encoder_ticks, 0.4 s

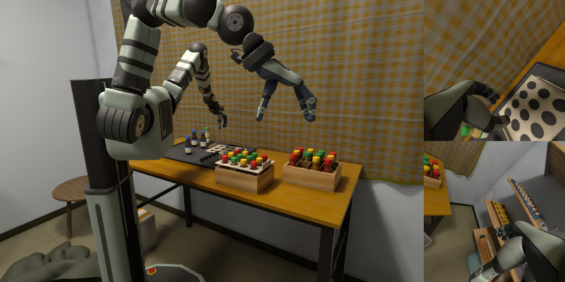R joints 166 -15 -45 110 -47 -25 0, 470 -306 379, 0 0 -100, 100 0 0, 81, tips 13 -10 103, 18 89 104, 3 90 105, -11 90 102. L joints 153 30 -67 113 -19 8 -1, 281 632 158, 1 -1 -100, -51 -86 0, 34, tips 13 -16 104, 20 -63 106, 5 -62 106, -8 -34 55. Torso joints 676. Base. Camera 377 -825 472, -11 96 -27, 99 10 -4
3937,1880,1534,3302,1512,1764,2050,81,13,-10,103,18,89,104,3,90,105,-11,90,102,3783,2385,1282,3328,1832,2136,2031,34,13,-16,104,20,-63,106,5,-62,106,-8,-34,55,676,0,0,2048

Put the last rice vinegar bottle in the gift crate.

3936,1880,1533,3304,1513,1766,2049,81,13,-10,103,18,89,104,3,90,105,-11,90,102,3773,2491,1162,3171,1776,2069,2077,34,13,-16,105,20,-62,106,5,-62,106,-8,-34,55,677,0,0,2048
